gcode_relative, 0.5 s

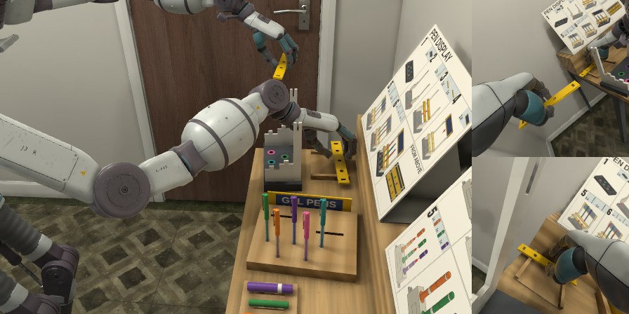R 917 141 42, 21 0 -98, 98 -2 21, 31, tips 26 62 148, 30 113 155, 5 113 155. L 788 473 178, 12 -3 -99, -95 30 -12, 21, tips 26 -67 146, 30 -109 154, 6 -107 155. Base. Camera 724 -938 769, -5 83 -56, 100 2 -6

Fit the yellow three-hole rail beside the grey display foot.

T1 G91 G1 X1.5 Y0.8 Z-19.3 A-0.3 B0.3 C-0.3 S30.9
T1 M100 (thumb) 0.0 1.1 -0.1
T2 G91 G1 X0.0 Y0.0 Z0.0 A0.0 B0.0 C0.0 S6.7
